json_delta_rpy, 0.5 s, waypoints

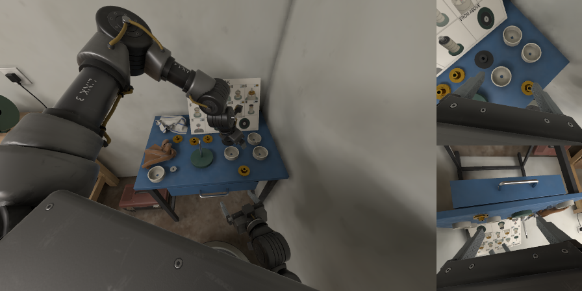R 346 19 870, 67 57 -47, -65 76 0, 110. L 576 89 961, 43 -21 -88, -53 -85 -6, 100. Base. Head 18 50. Camera 123 24 1454, 61 20 -77, 31 -95 0

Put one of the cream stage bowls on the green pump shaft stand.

{"right": {"position": {"x": 0.1, "y": -0.1, "z": -0.2}}, "left": {"position": {"x": 25.4, "y": 16.2, "z": -91.9}, "rotation": {"roll": -5.4, "pitch": -2.5, "yaw": 29.4}}, "base": {"forward": 0.1, "left": 0.0, "turn_left": 0.0}}
